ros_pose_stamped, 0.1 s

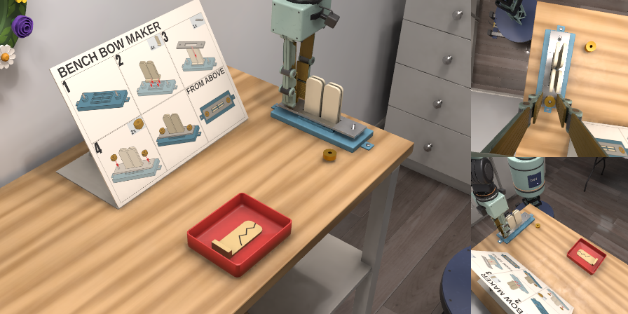R 576 -422 63, 0 0 -100, 94 34 0, 38. Base. Camera 1419 653 881, -43 -68 -60, -85 53 1
pose: {position: {x: 0.5759, y: -0.4221, z: 0.0627}, orientation: {x: 0.576, y: 0.818, z: -0.002, w: 0.001}}
gripper: {position: 0.0378}
base: {forward: 0.0000, left: 0.0000, turn_left: 0.000}

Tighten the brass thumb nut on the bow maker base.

pose: {position: {x: 0.5791, y: -0.4252, z: 0.0627}, orientation: {x: 0.456, y: 0.890, z: -0.001, w: 0.001}}
base: {forward: -0.0001, left: 0.0001, turn_left: -0.001}
